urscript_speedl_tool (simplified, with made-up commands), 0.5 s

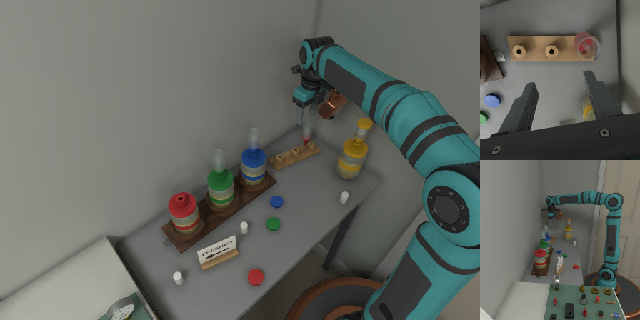R 209 631 780, 0 100 0, 76 1 65, 55. Camera 1595, -1 73 68, 100 2 0

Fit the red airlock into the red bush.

speedl(in_tool([0.024, 0.066, 0.069, -0.01, 0.00, 0.32]), a=5)
rq_move(127)
